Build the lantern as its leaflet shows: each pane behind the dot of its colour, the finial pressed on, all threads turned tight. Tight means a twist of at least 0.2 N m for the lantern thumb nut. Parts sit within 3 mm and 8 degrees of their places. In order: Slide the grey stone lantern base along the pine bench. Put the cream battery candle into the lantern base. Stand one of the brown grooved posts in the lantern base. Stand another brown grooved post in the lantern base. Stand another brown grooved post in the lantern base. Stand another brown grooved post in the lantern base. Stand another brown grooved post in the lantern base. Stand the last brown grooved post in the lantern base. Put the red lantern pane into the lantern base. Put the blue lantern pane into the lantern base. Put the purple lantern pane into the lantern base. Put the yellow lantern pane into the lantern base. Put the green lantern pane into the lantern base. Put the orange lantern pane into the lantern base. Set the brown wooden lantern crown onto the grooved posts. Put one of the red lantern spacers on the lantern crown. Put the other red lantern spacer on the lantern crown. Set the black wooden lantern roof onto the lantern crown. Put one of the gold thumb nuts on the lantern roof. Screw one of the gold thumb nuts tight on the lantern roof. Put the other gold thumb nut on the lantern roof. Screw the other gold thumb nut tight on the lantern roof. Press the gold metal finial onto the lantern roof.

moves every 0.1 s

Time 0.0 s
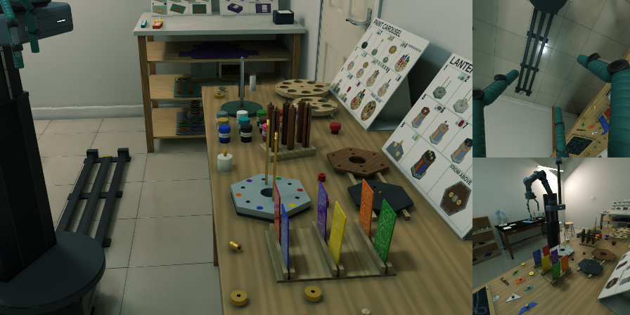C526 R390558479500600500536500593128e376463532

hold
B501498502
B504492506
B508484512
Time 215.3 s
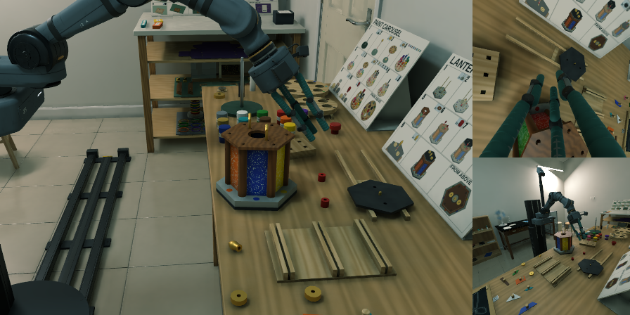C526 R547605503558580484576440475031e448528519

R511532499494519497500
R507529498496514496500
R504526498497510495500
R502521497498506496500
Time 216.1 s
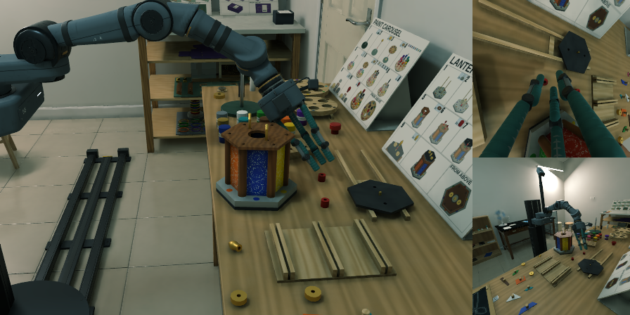C526 R551622502557575465564433461031e453547530

hold
R499501500
R500506499
R502510499
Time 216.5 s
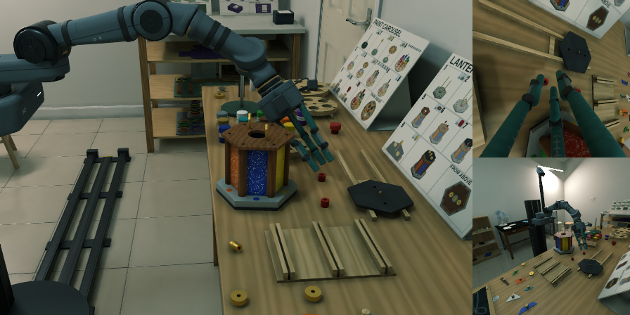C526 R551623502557574466563433461031e453547530

R503513498
R503514498
R503511498
R502507499
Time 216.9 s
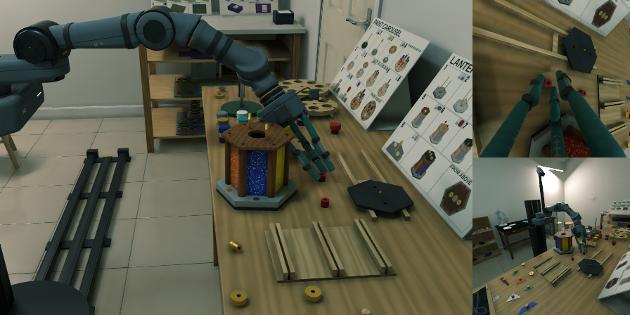C526 R552629501557574466564433461031e455553530

R501503500
hold
hold
hold
R500500499500500500485
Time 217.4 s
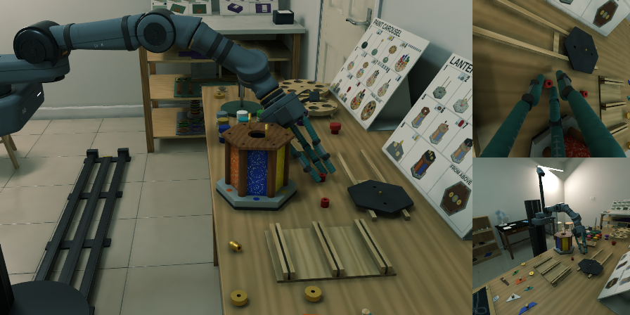C526 R552630501557574466564433461031e455553530

R500499500
R500499500
hold
hold
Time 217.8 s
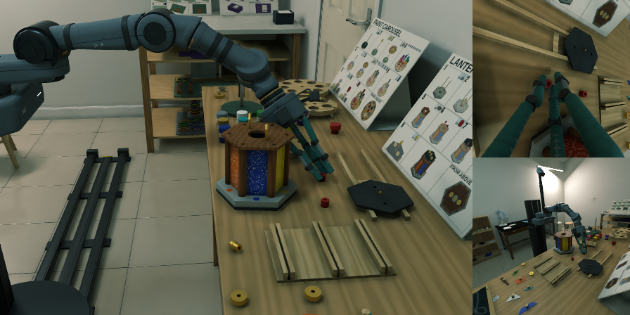C526 R552629501557574466563433461021e455553529

R500499500
R500492500499501500500
R500482501499502499506e499487502
R501470504499506497500
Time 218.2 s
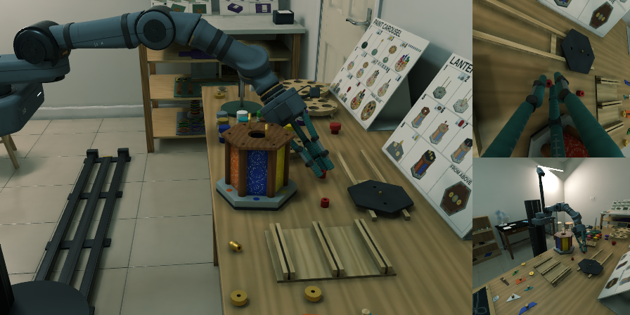C526 R552627501557574465563433461020e455551530

R499460503498510496500
R495453501497512497500
R489451495497513499500
R482453489498514501500
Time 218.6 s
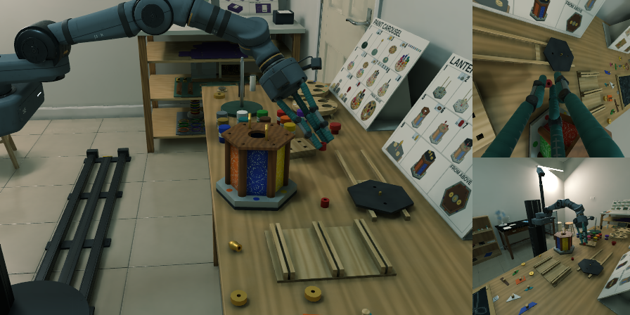C526 R550606502554570453553428454020e452543535

R477457484498514501500
R473460481498513503500
R469464478499513504500
R466468475499514504500
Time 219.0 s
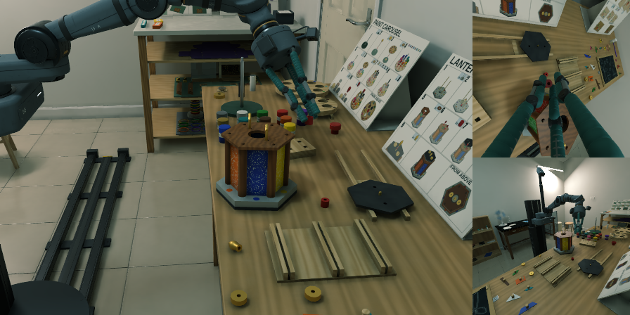C526 R539589494542570442545429446020e449535535

R464473473500515504500
R466479475501516504500
R468486477501517503500
R472494480502518501500
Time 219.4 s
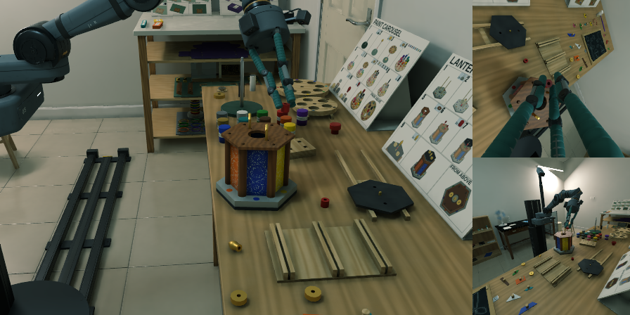C526 R525579483525573436534431436020e448531531

R477500485502517499500
R483507490502517497500
R488511493502515496500
R493512496501510497500
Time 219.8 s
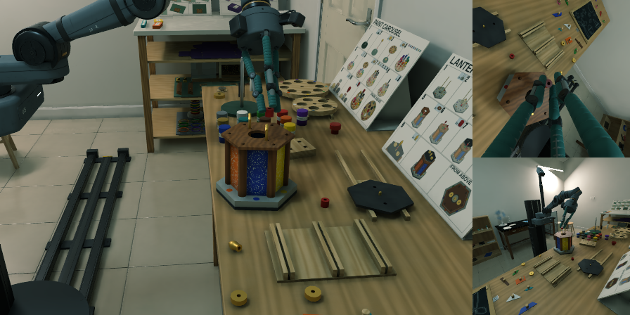C526 R517581478512574434515433427020e450535528

R497509499
R499505501500501500500
hold
hold
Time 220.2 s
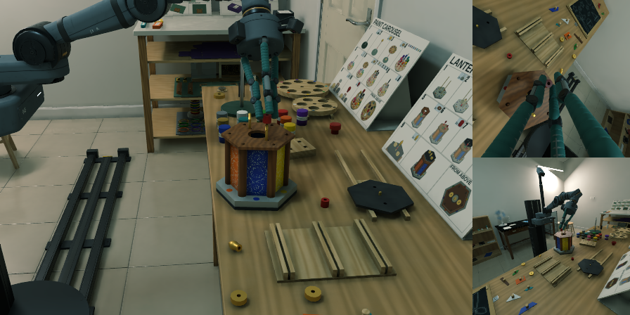C526 R516583478510574434511433427020e451536529

hold
R500500500
hold
R500501500500500499500
R500502501
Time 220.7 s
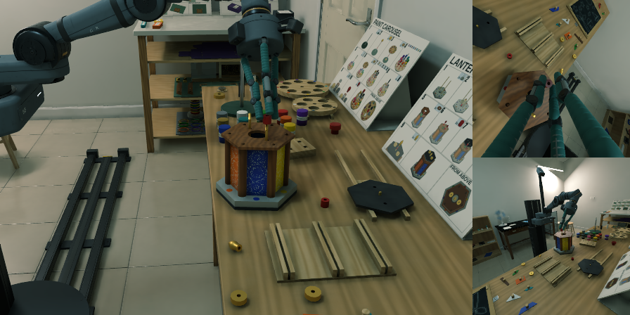C526 R516584478510574434510433427020e450536529

R500503501
R500505500
R500506500
R500505500
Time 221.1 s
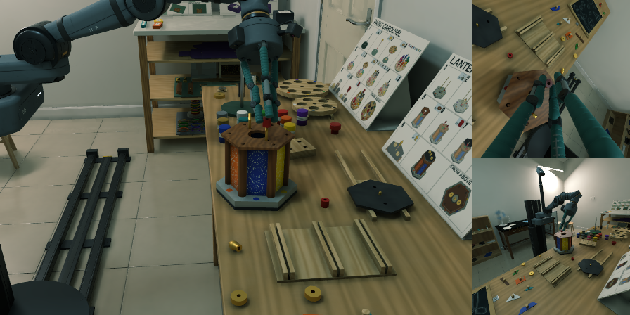C526 R516586478510574434510433427020e450535530

R500505500
R500505500
R500505500
R500505500
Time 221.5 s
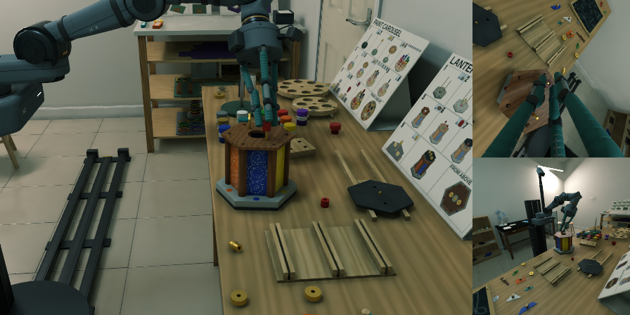C526 R516588478510574434510433427020e450536530

R500505500
R500505500
R500505500
R500505500
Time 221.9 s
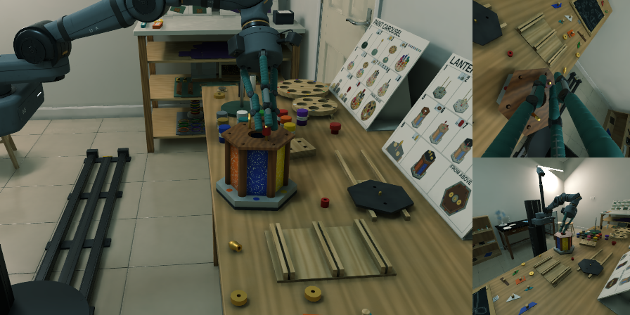C526 R516590478510574434510433427020e450536530

R500505500
R500504500
R500504500
R500505500
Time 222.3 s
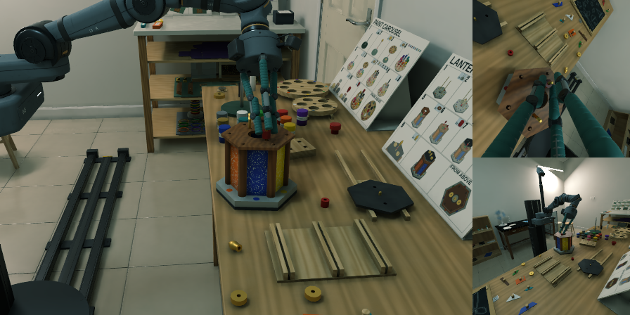C526 R516592478510574434510433427020e450537531

R500506500
R500504500
hold
hold
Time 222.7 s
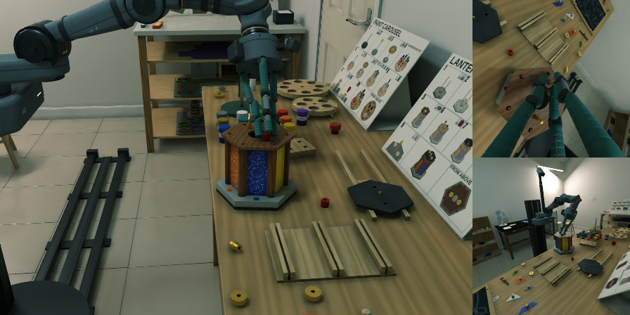C526 R516593478511574434510433427020e450537531

R500501500500500500510
hold
hold
hold
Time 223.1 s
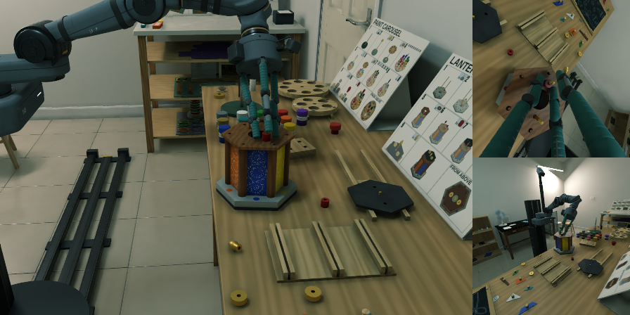C526 R516594478510574434510433427031e450537531

R500498500
R500492502
R500484504500499501500
R499479507502493504500
